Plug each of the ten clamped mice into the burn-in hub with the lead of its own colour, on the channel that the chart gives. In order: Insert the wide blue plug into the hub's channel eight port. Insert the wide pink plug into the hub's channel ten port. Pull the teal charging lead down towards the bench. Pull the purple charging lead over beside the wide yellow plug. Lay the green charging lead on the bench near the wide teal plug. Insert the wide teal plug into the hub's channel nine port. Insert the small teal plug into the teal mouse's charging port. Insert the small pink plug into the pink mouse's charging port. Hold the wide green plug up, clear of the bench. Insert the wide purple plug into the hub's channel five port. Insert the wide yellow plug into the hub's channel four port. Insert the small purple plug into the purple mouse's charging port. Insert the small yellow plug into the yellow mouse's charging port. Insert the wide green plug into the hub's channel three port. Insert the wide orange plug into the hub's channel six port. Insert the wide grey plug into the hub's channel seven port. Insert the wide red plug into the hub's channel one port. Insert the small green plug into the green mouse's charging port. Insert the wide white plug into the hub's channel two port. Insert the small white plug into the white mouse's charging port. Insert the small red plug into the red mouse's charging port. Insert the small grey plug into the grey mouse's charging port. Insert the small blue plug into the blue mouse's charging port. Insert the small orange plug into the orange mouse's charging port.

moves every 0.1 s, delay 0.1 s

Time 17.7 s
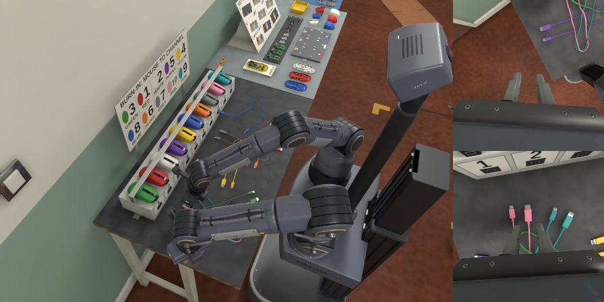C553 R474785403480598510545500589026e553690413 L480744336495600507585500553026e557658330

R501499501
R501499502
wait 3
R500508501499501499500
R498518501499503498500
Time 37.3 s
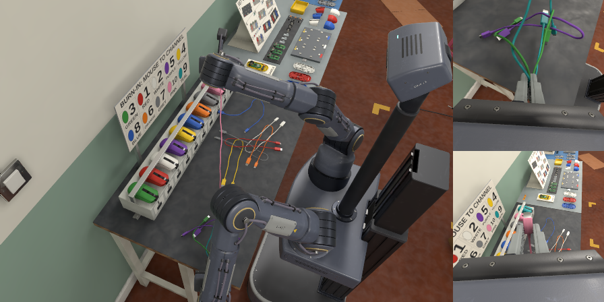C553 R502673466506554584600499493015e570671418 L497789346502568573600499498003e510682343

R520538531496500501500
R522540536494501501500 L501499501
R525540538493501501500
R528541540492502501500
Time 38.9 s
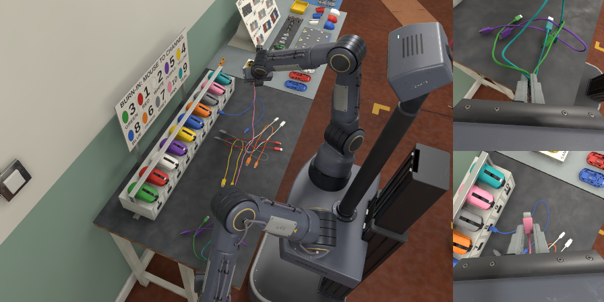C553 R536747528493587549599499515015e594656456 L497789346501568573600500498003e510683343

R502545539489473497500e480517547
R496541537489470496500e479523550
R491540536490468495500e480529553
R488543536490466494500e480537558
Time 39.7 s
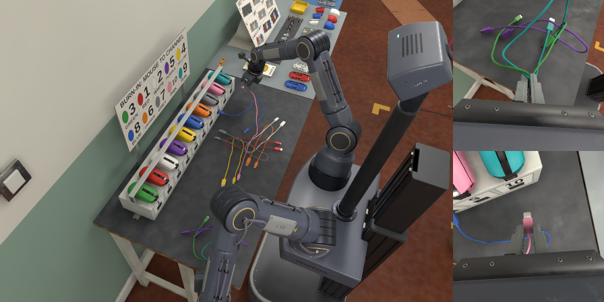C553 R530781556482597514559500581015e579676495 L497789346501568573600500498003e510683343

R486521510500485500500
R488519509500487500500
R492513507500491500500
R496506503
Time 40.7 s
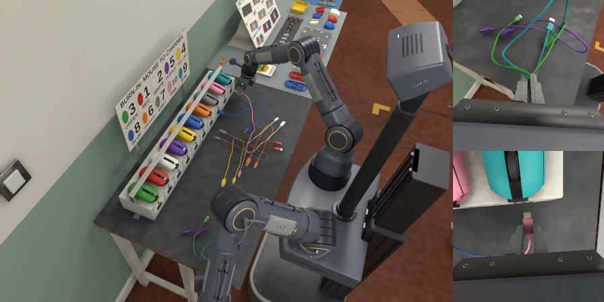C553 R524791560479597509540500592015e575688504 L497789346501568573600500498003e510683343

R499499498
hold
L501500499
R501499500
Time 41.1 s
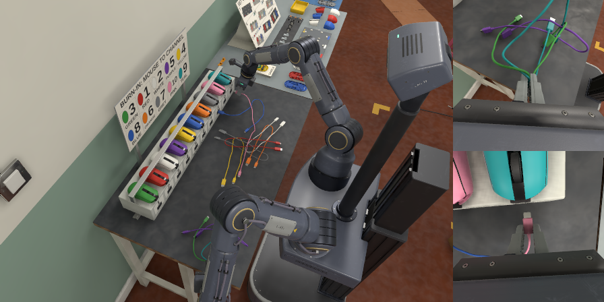C553 R524791560479597509540500592015e575688504 L497789346501568573600500498003e510683343

hold
R496500501500499501500
R492501501
R492501501500499501500
R494499502
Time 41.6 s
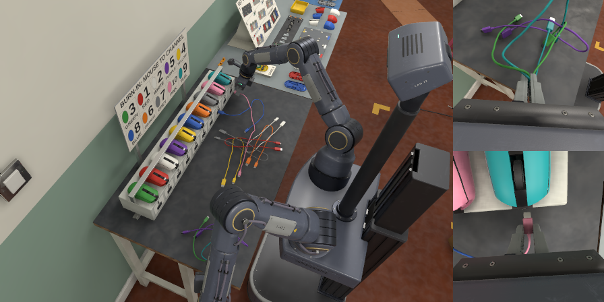C553 R521791560479597509539500592015e574689505 L497789346501568573600500498003e510683342

R496499502
R496499502
R495499502
R494499503
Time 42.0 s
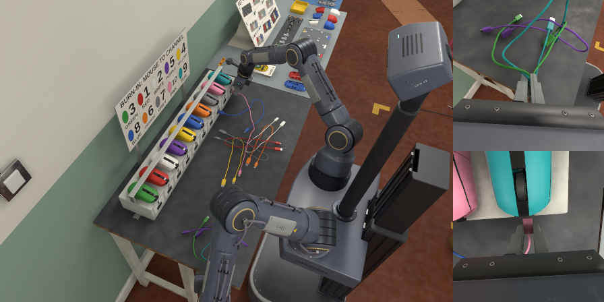C553 R520791561478597508538501592015e573691505 L497789346501568573600500498003e510683342

R493499503
R492499504
R492499504
R492499504
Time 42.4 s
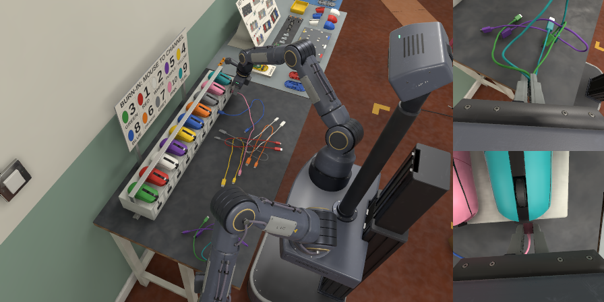C553 R518791561479598508538501592015e572692505 L497789346501568573600500498003e510683343

hold
L501499500
R499499501
R503499499
hold
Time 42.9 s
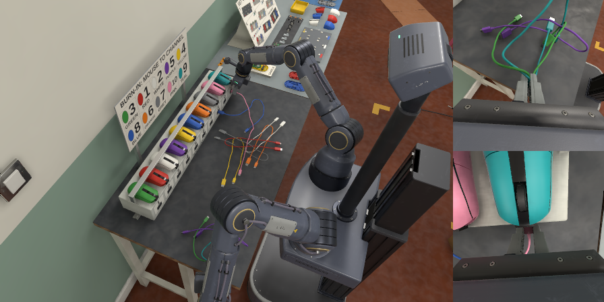C553 R518791562479597508538501592015e572693505 L497789346501568573600500498003e510683343

R503499498
hold
hold
R501499499500500500500
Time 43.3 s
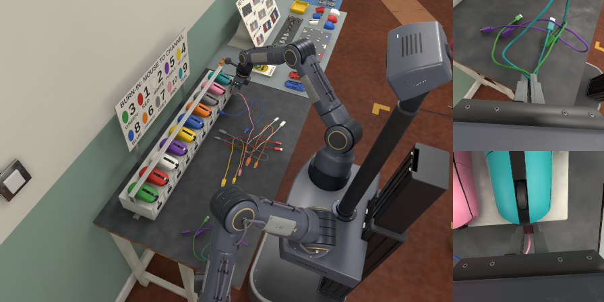C553 R518791562478597509539500592015e572691505 L497789346501568573600500498003e510683342

hold
hold
hold
R501499500
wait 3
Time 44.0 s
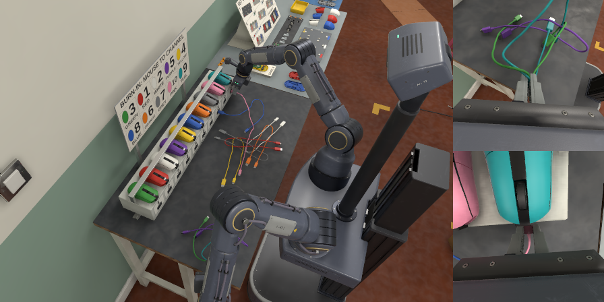C553 R518791562478597509539500592015e572692505 L497789346501568573600500498003e510683342

R501499499500500500511
hold
hold
hold
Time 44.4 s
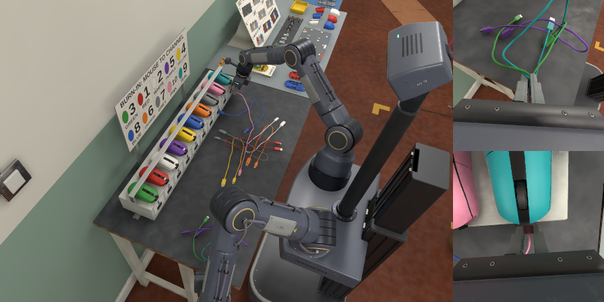C553 R518791562478597509539500592015e572692505 L497789346501568573600500498003e510683342

hold
hold
hold
R505493498
R512484493
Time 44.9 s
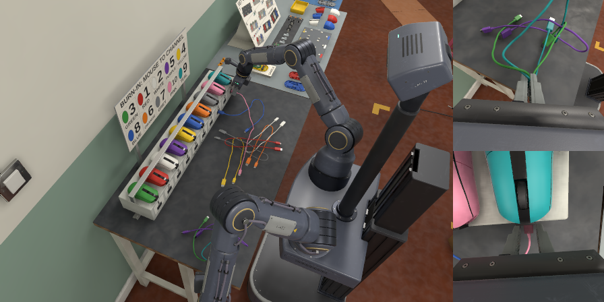C553 R518791562478597509539500592026e572691505 L497789346501568573600500498003e510683342

R515476480500499500500
R513474462499499500524
R506479447
R497489439498500500500
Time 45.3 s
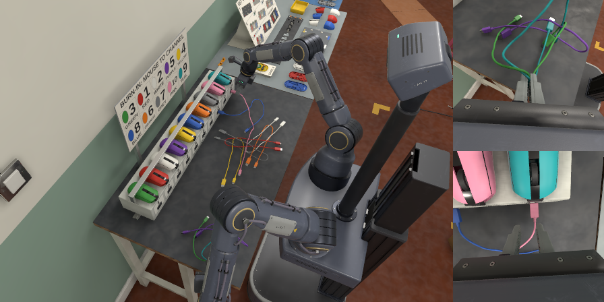C553 R523784554478597509538501593026e578682500 L497789346501568573600500498003e510683342

R492497435498500499500
R491500435497500499500
R491499435
R491499436498499500500
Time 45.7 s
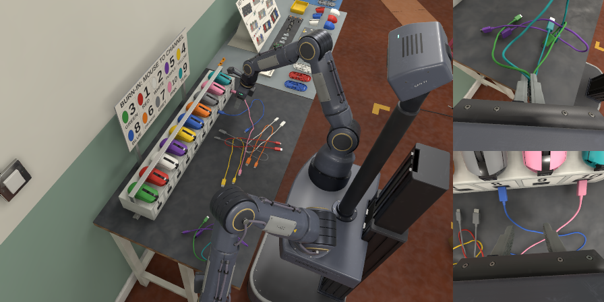C553 R520781528478597506538503593050e580671488 L497789346501568573600500498003e510683342

R490498433498499500500
R491499435497500500500
R491499435497500500500
R491499434
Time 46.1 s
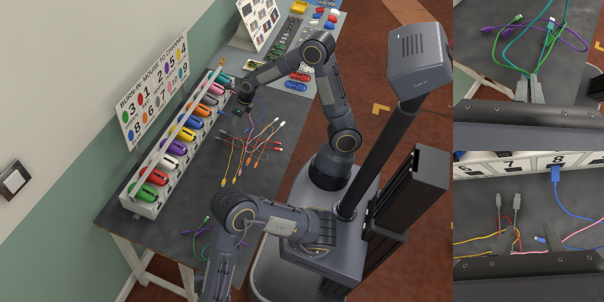C553 R517781502478598504538505593050e578666477 L497789346501568573600500498003e510683343

R491499434498499500500
R491499434497499500500
R491499435e491497465
R491499434498500500500e491498462
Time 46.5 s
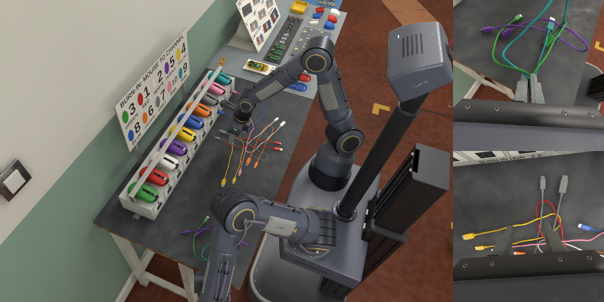C553 R513780475478598501537508593050e576663464 L497789346501568573600500498003e510683342

R491499436498500501500e493500463
R491499436497499501500e494502465
R491499436497499500500
R491498436
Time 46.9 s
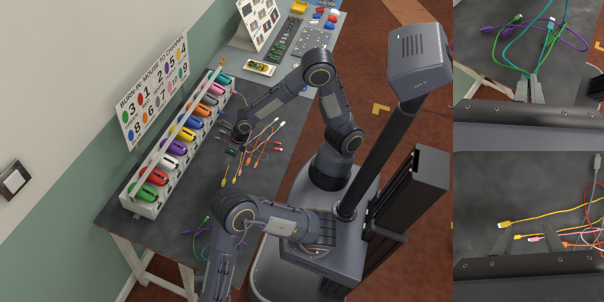C553 R509780448478598498537510592050e573663448 L497789346501568573600500498003e510683343

R491498436498500500500
R491498435497500501500
R491499435497500501500
R491499435497499500500
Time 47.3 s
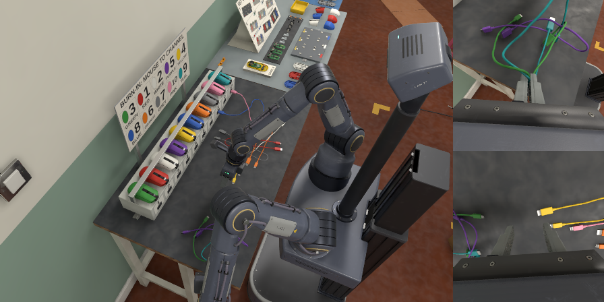C553 R505780421478597495537513592050e572666433 L497789346501568573600500498003e510683343

R492499437
R493499442498500501500
R494499451498500501500
R495498465
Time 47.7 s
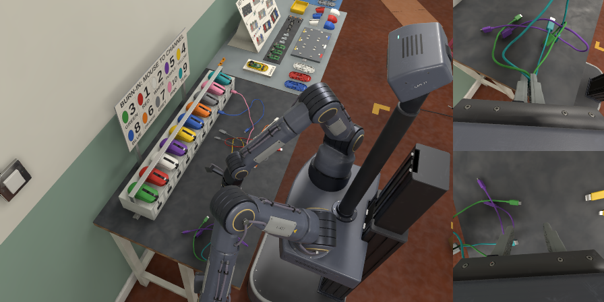C553 R502780395478597492536515592050e571671418 L497789346501568573600500498003e510683343

R497499479
R500499491
hold
R501499501499500500500
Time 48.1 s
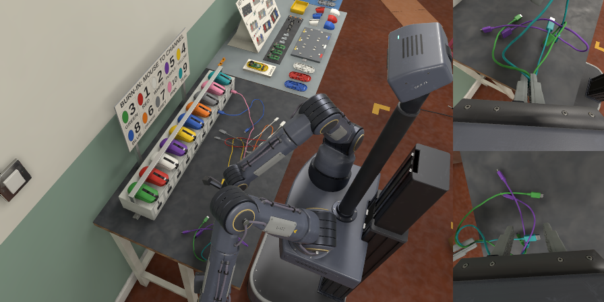C553 R500780385478597491536516592050e571674412 L497789346501568573600500498003e510683343

hold
hold
R500504500501500500500
R497512499502500500500
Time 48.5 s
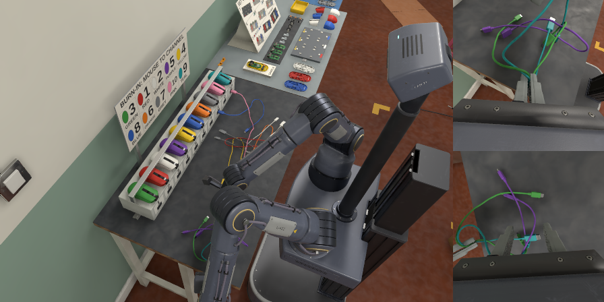C553 R500780385478597491536517592050e570674413 L497789346501568573600500498003e510683343

R495521498503500499500
R494525498503501499500
R496525498503501499500
R497523499
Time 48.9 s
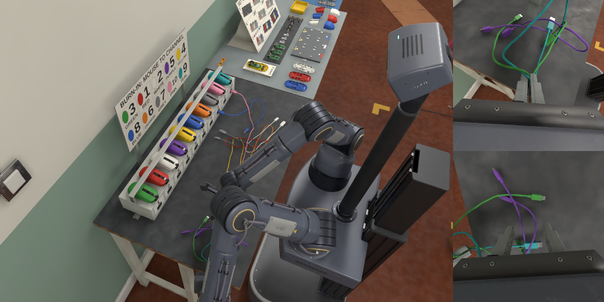C553 R498787384479598494537513592050e566679409 L497789346501568573600500498003e510683343

R498521500501500500500
R499517500
R500512500
R501505500
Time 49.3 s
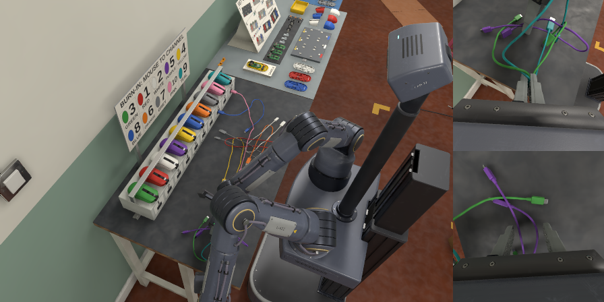C553 R497796383480598496537511592050e563685405 L497789346501568573600500498003e510683343

hold
R502499500500500500460
R501499501500500500460
R501499501500500500460
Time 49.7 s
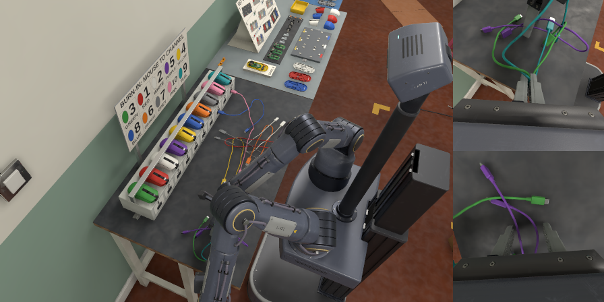C553 R497798383480598496537511592050e562686405 L497789346501568573600500498003e510683343

R501499501500500500460
R501499500500500500470
hold
hold
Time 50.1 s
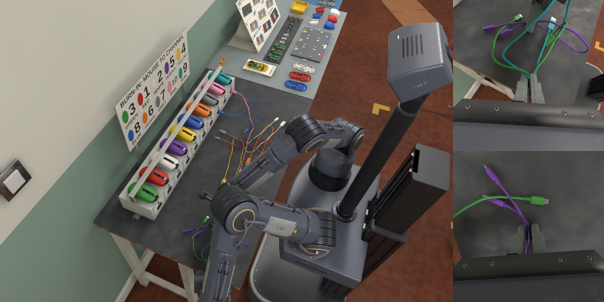C553 R497798383480598496537511592010e562686405 L497789346501568573600500498003e510683343

hold
hold
hold
hold
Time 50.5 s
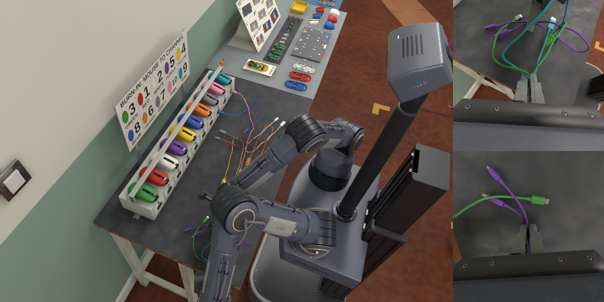C553 R497798383480598496537511592004e562686405 L497789346501568573600500498003e510683343

hold
R502499501
hold
R502499501
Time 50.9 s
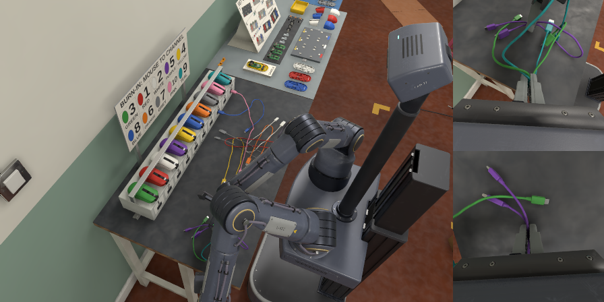C553 R497798383480598496537511592004e562686405 L497789346501568573600500498003e510683343

hold
hold
hold
R503497506495499503500
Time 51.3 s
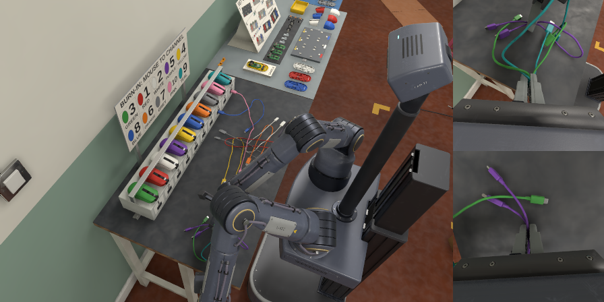C553 R497798383480598496537511592004e562686405 L497789346501568573600500498003e510683343

R504494511489498505500
R505491515485498506500
R506490515484497507500 L501497501
R507491517484497507500 L501489501501499500500
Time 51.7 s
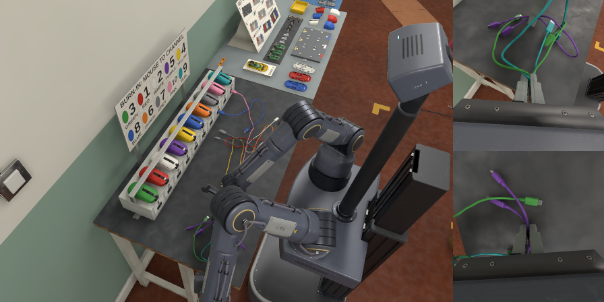C553 R498796387475596484534524591004e560680416 L497789346501568573600500498003e510683343

R507492519484498507500 L502479501
R507495522485499507500 L502470502502498500500
R508497524487500506500 L503465502502497500500e523477501
R509499525489501505500 L502462502503496500500e526476501
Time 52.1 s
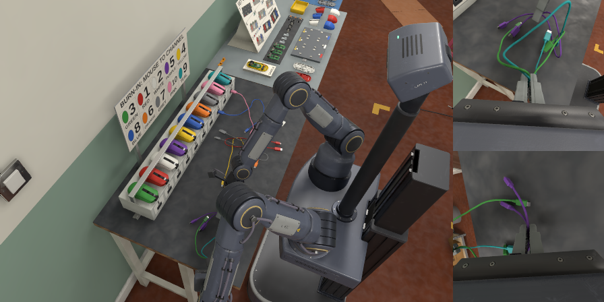C553 R500793394467587463528546584004e554677444 L497782346500567574600500500003e515678342

R508501524491501504500 L502461503503497500500e528476500
R508502524492501504500 L502460504503497501500e532476498
R508502524492501504500 L502460505503496501500
R508502522493502504500 L502459506503495500500
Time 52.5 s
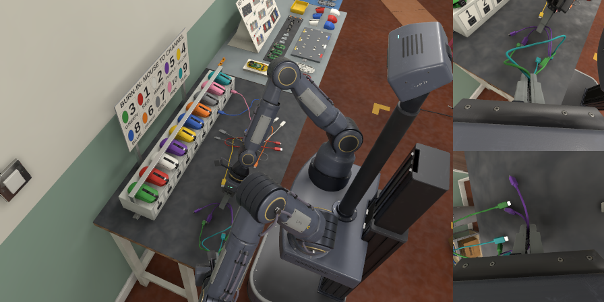C553 R503793404461579453526559577004e552684470 L497767347496565576600500505003e527668343

R506502518494502503500 L501458507504496500500
R504500510496501502500 L501457507504496500500
R502500504 L501457507503496500500
L501457507503495501500
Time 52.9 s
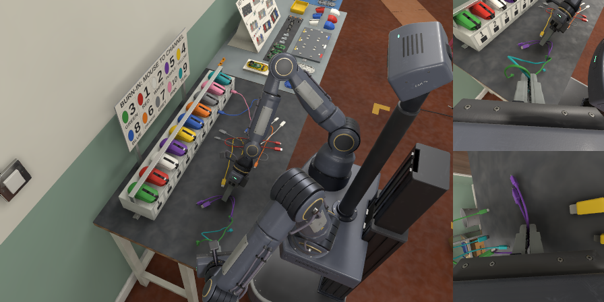C553 R505794412457573447525566571004e555691487 L497750350491561579599500511003e546659338

L500458507504495501500
L500458507504495501500e556513454
L500456507503495501500e549516460
L501456506503495501500
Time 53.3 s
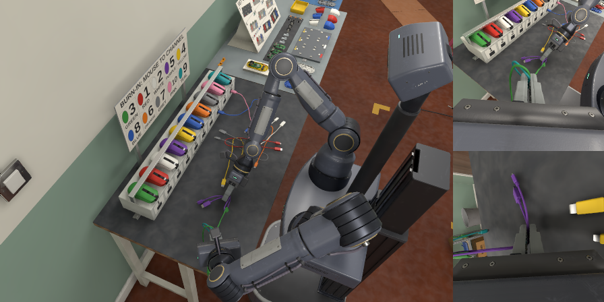C553 R505794412457573447525566571004e555692487 L497733353485557581598500518003e571659322

L501458507503495500500
L501466507503497500500
L501474505502498501500
L502486503
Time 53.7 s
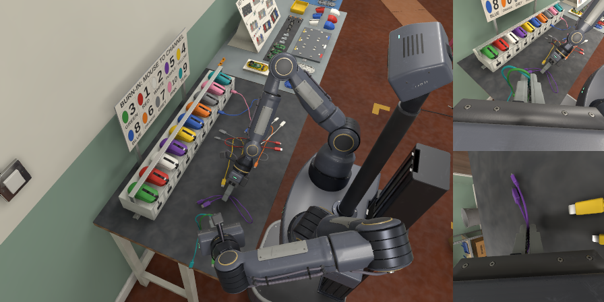C553 R505794412457573447525566571004e555692487 L496717355480554582597500524003e584664313

L502494501501499500500
hold
hold
hold
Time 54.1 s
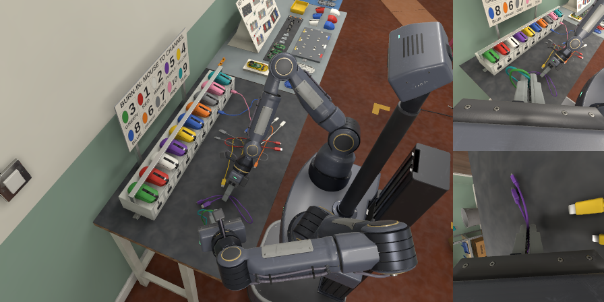C553 R505794412457573447525566571004e555692487 L497713356478553582597500526003e586665313

hold
L502500501
hold
L502499501
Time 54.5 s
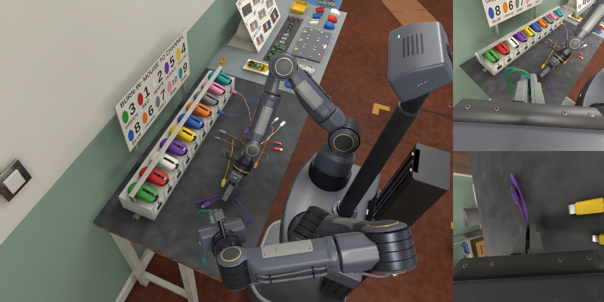C553 R505794412457573447525566571004e555692487 L497714356478553582597500526003e586665313

hold
hold
hold
hold
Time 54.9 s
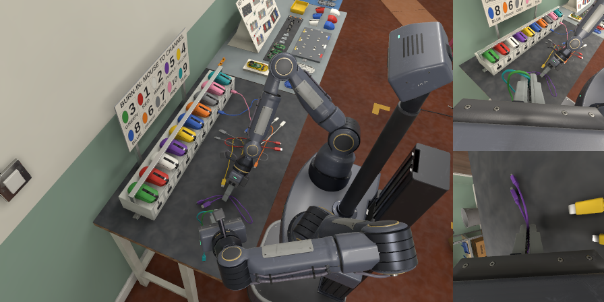C553 R505794412457573447525566571004e555692487 L497713356478553582597500526003e586665313

hold
hold
hold
hold
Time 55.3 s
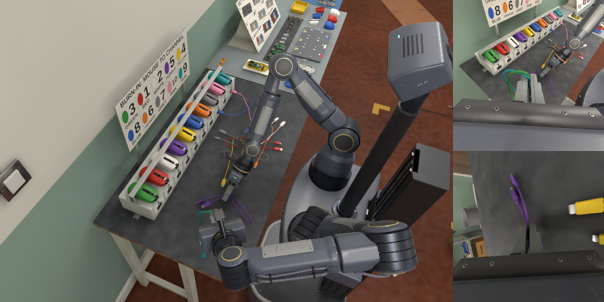C553 R505794412457573447525566571004e555692487 L497713356478553582597500526003e586665313

hold
hold
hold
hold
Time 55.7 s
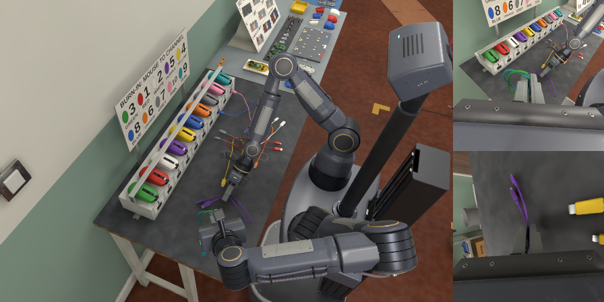C553 R505794412457573447525566571004e555692487 L497714356478553582597500526003e586665313

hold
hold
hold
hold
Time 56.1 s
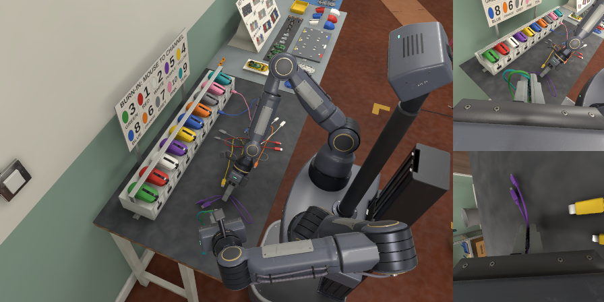C553 R505794412457573447525566571004e555692487 L497714356478553582597500526003e586665313

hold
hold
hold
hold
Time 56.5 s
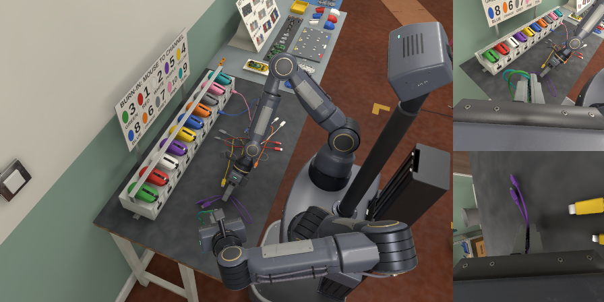C553 R505794412457573447525566571004e555692487 L497714356478553582597500526003e586665313

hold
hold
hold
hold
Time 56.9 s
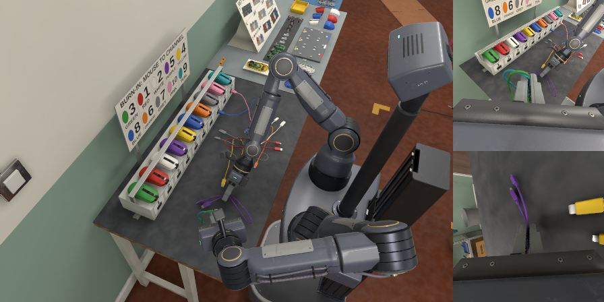C553 R505794412457573447525566571004e555692487 L497714356478553582597500526003e586665313

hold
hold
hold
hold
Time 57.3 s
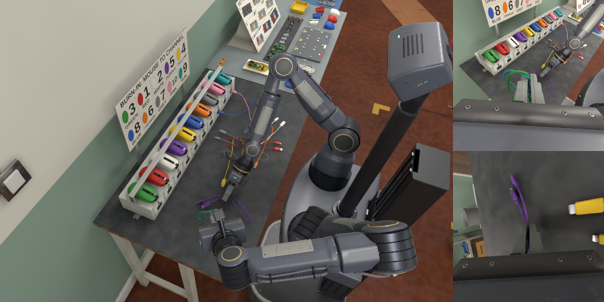C553 R505794412457573447525566571004e555692487 L497714356478553582597500526003e586665313

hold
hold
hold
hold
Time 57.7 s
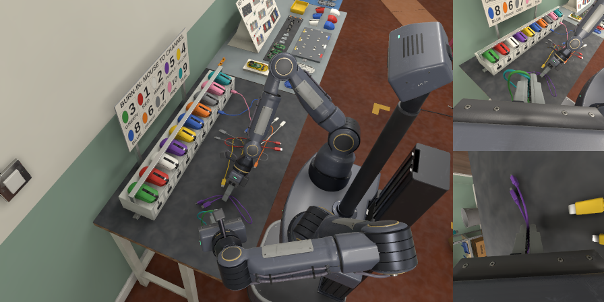C553 R505794412457573447525566571004e555692487 L497714356478553582597500526003e586665313

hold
R501500500500500500520 L497499509500498500500
R501502500 L492498519499495500500
L487498530499492500500
